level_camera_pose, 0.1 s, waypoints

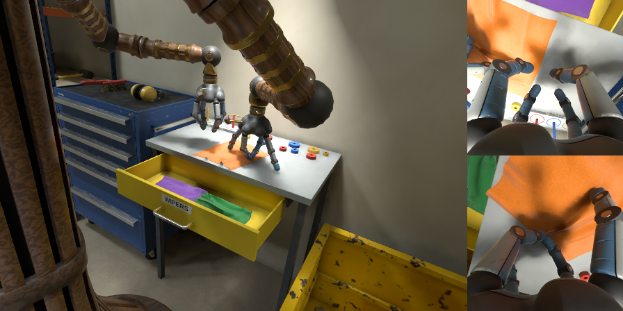R 109 462 1031, -2 100 2, 68 0 73, 0, tips 0 -10 175, 115 0 177, 1 4 171, -129 0 171. L -73 384 1151, 3 100 -5, -87 0 -49, 34, tips 0 27 179, 45 0 179, 0 -27 179, -45 0 179. Base. Camera 1342, 3 41 91, 100 -8 0
R527616508498600502568500573000t500500500i500500500m500500500r500500500 L482596538503600495413500451034t500500500i500500500m500500500r500500500 B500500500

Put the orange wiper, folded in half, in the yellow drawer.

R527611508492599507564500577000t500515489m499481485 L482596538503600495413500451035r500500501
